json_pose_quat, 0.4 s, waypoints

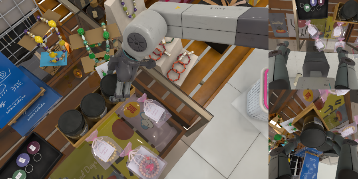R 610 -275 91, 17 33 -93, -82 57 5, 71, tips 0 -45 146, 12 43 147, -12 44 146. L 488 53 241, 0 0 -100, 0 -100 0, 126, tips 0 75 145, 12 -74 147, -12 -74 147. Camera 396 -119 742, 23 -27 -94, -74 -67 1
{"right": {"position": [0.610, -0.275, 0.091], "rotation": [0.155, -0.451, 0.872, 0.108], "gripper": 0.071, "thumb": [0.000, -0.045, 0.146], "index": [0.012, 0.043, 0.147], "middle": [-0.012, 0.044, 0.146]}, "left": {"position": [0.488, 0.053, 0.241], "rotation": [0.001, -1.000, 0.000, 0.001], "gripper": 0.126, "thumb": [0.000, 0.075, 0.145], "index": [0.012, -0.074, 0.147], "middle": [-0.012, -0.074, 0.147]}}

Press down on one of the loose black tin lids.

{"right": {"position": [0.611, -0.273, 0.091], "rotation": [0.134, -0.454, 0.877, 0.087], "gripper": 0.056, "thumb": [0.000, -0.039, 0.146], "index": [0.012, 0.038, 0.147], "middle": [-0.012, 0.039, 0.146]}, "left": {"position": [0.487, 0.053, 0.241], "rotation": [0.000, -1.000, 0.000, 0.001]}}
